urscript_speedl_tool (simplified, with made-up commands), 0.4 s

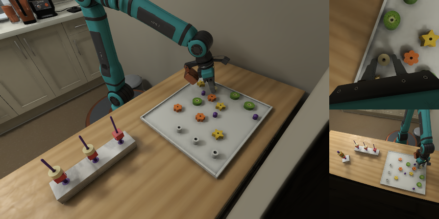R 202 514 669, 34 94 -7, -19 0 -98, 43. Camera 540, -4 70 72, 100 6 0

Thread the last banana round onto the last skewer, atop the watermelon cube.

speedl(in_tool([-0.001, 0.000, 0.000, 0.00, 0.00, 0.00]), a=5)
rq_move(163)
